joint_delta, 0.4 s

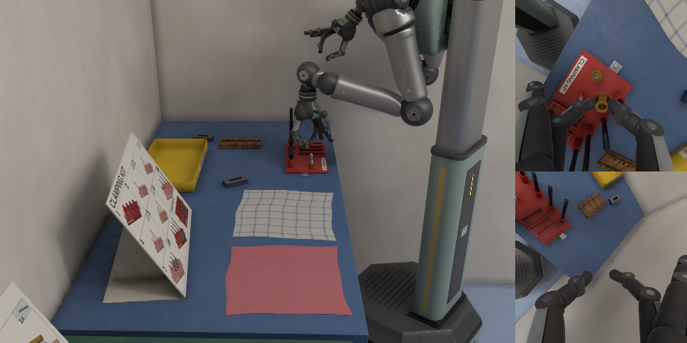R joints 7 3 -39 140 9 -107 31, 429 6 1157, 50 33 -80, 86 -6 51, 24, tips 0 -22 145, 23 103 129, 0 20 147, -23 100 131. L joints -24 -7 17 133 -8 -109 -121, 286 316 939, -3 6 -100, 34 94 4, 13, tips 0 18 144, 23 -87 141, 0 -13 146, -23 -79 145. Torso joints 904. Base. Camera -770 1794 1699, 59 -68 -43, -76 -65 -2

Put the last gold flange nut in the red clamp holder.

R500500500500500500500501t500500500i500500500m500500500r500503497 L488475462487492533509487t500486494i500498498m500523489r500499500 B500500500
